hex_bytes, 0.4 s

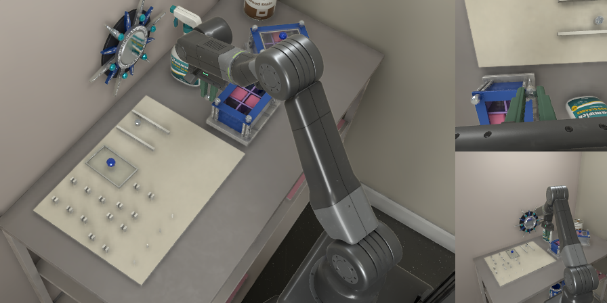R 47 1287 1036, 0 100 -1, -86 0 52, 17. Base. Camera 1445, 6 83 55, 100 -8 0

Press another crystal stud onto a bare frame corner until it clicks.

3F75557F98007F57ACFFF800800800
